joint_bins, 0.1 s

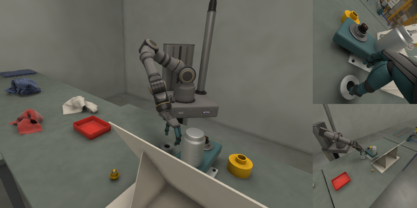R joints 97 57 74 118 -47 28 -27, 442 -155 918, 0 0 -100, 92 40 0, 63, tips 12 2 105, 18 77 106, 3 78 105. Torso joints 578. Base. Camera 1006 -305 1308, -91 13 -38, 13 99 3

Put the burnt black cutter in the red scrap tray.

113 109 126 129 133 121 151 164 128 132 128 128 123 128 128 124 128 128 128 128 128
